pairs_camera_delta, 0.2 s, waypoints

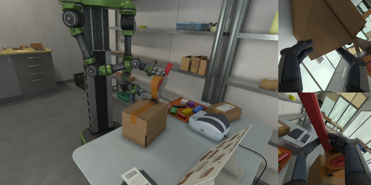R 173 -120 1088, 71 36 -60, -53 -30 -80, 16, tips 0 -15 145, 12 15 146, -12 20 146. L 2 63 1114, 29 72 -63, 78 -56 -27, 60, tips 0 39 145, 12 -38 147, -12 -38 147. Base. Camera 666, 4 -92 -39

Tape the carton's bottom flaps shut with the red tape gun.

R: position x=+14 y=+1 z=+18 rotation rx=-0.8 ry=-0.5 rz=+1.1 grip=-15 thumb thumb_x=+0 thumb_y=+29 thumb_z=-16 index index_x=+0 index_y=-22 index_z=-11 middle middle_x=+0 middle_y=-29 middle_z=-13 | L: position x=+0 y=+6 z=+2 rotation rx=+0.8 ry=-0.2 rz=+1.0 grip=-15 thumb thumb_x=+0 thumb_y=-12 thumb_z=-1 index index_x=+0 index_y=+0 index_z=+0 middle middle_x=+0 middle_y=+0 middle_z=+0 | base forward=+0 left=+0 turn_left=+0.0
